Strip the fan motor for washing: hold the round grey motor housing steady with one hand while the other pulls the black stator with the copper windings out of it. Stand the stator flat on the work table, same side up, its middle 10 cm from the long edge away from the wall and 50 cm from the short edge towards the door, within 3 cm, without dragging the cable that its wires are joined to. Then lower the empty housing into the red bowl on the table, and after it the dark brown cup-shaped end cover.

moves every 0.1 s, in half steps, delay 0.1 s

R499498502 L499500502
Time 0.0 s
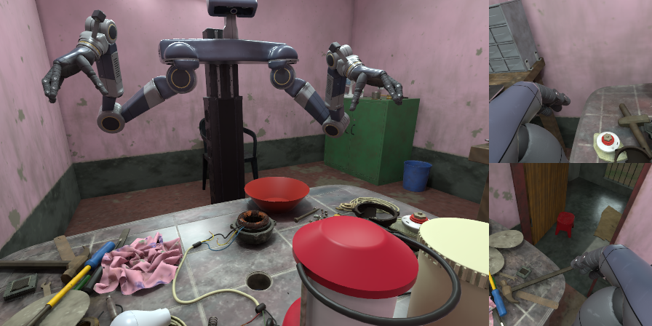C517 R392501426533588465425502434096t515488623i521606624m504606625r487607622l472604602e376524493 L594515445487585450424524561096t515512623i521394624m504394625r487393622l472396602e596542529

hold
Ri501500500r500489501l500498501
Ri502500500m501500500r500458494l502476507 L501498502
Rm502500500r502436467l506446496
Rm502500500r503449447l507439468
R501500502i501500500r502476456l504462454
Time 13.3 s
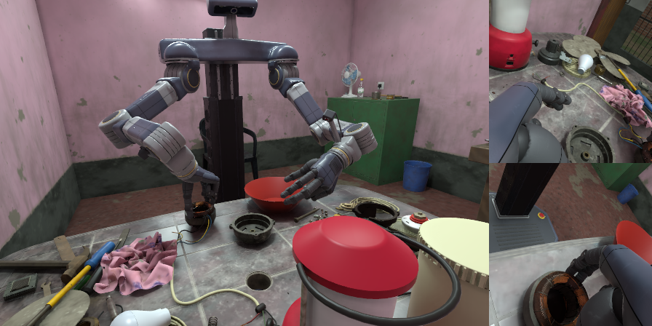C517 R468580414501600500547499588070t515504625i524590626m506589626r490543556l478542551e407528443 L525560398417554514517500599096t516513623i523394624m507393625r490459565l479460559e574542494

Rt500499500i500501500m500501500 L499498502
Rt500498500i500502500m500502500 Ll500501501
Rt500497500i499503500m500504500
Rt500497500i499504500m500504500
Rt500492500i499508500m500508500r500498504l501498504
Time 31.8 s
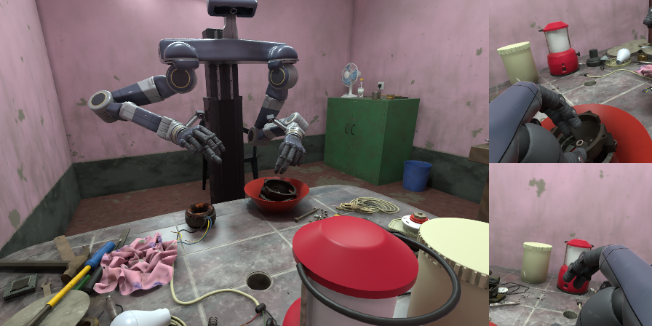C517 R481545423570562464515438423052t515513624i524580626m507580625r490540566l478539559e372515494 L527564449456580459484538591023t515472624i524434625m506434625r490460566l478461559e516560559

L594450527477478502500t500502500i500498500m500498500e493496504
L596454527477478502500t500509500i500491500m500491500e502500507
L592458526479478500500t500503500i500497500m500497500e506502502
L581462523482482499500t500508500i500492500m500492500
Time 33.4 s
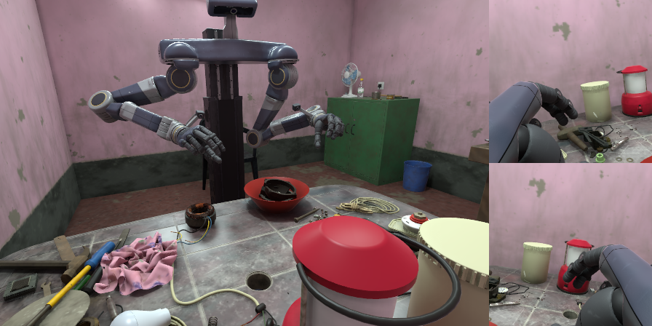C517 R481545423570562464515438423052t515513624i524580626m507580625r490540566l478539559e372515494 L564544458472562427460562568052t514487624i524420625m507420625r490460566l478461559e514560557

hold
hold
hold
hold
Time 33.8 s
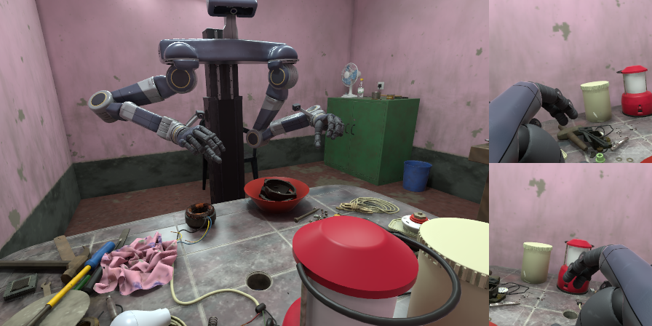C517 R481545423570562464515438423052t515513624i524580626m507580625r490540566l478539559e372515494 L564544458472562427460562568052t514487624i524420625m507420625r490460566l478461559e514560557

done
